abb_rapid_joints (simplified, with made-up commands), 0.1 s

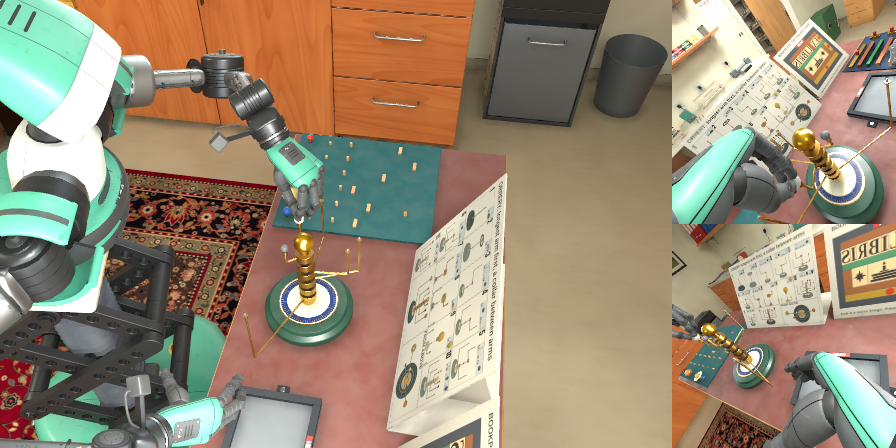R joints 107 134 -107 128 -45 59 -172, 295 -335 924, -8 88 -48, 96 -5 -27, 96, tips 15 -12 123, 21 106 124, 4 106 125, -13 107 122, -28 104 102. L joints 78 32 -57 119 61 -80 33, 463 -31 977, 2 -10 -99, -72 69 -9, 0, tips 15 -38 124, 24 -53 126, 6 -55 125, -10 -41 66, -21 -39 59. Torso joints 189. Base. Camera 493 -869 1869, 3 67 -74, 100 -7 -2
T_ROB_R: MoveAbsJ [107.0,133.5,-106.5,127.5,-44.9,58.8,-172.4], v10, fine, tool0;
T_ROB_R: g_MoveTo 96.0;
T_ROB_R: Set_thumb [15.0,-12.1,123.1];
T_ROB_R: Set_index [21.1,105.7,124.2];
T_ROB_R: Set_middle [4.0,106.3,125.3];
T_ROB_R: Set_ring [-12.5,106.7,121.6];
T_ROB_R: Set_little [-28.1,104.4,102.2];
T_ROB_L: MoveAbsJ [77.8,32.0,-56.6,119.1,60.8,-80.0,32.9], v10, fine, tool0;
T_ROB_L: g_MoveTo 0.4;
T_ROB_L: Set_thumb [15.4,-38.2,124.5];
T_ROB_L: Set_index [23.7,-52.6,125.8];
T_ROB_L: Set_middle [6.3,-54.7,125.3];
T_ROB_L: Set_ring [-10.3,-40.6,66.1];
T_ROB_L: Set_little [-21.3,-38.7,59.4];
Set_torso [188.8];
Set_base [0.0,0.0,0.0];

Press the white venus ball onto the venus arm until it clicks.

T_ROB_R: MoveAbsJ [107.0,133.4,-106.5,127.5,-44.9,58.7,-172.3], v10, fine, tool0;
T_ROB_R: Set_thumb [14.9,-12.0,123.1];
T_ROB_R: Set_index [21.1,105.6,124.3];
T_ROB_R: Set_ring [-12.6,106.7,121.6];
T_ROB_L: MoveAbsJ [77.0,32.1,-57.1,118.9,60.2,-79.4,32.7], v50, fine, tool0;
T_ROB_L: g_MoveTo 0.3;
T_ROB_L: Set_thumb [15.3,-43.4,121.6];
T_ROB_L: Set_index [22.9,-51.1,124.3];
T_ROB_L: Set_middle [6.3,-52.2,123.8];
T_ROB_L: Set_ring [-10.3,-40.6,63.1];
T_ROB_L: Set_little [-21.3,-39.7,57.4];
